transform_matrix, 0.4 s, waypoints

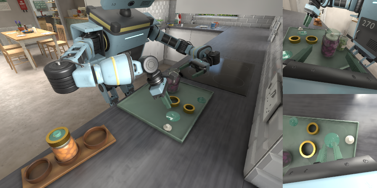R 529 -212 987, 45 19 -87, 36 -93 -2, 20. L 477 102 1012, -44 -86 -27, -89 45 1, 110. Base. Camera 742 -659 1381, -53 63 -57, 78 63 -2
right matrix: 0.820 0.358 0.447 0.529 0.305 -0.934 0.187 -0.212 0.484 -0.017 -0.875 0.987; gripper: 0.020
left matrix: -0.112 -0.892 -0.438 0.477 -0.241 0.452 -0.859 0.102 0.964 0.009 -0.266 1.012; gripper: 0.110
base: 0.000 0.000 0.000

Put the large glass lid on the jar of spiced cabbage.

right matrix: 0.823 0.336 0.457 0.531 0.285 -0.942 0.179 -0.216 0.491 -0.018 -0.871 0.981
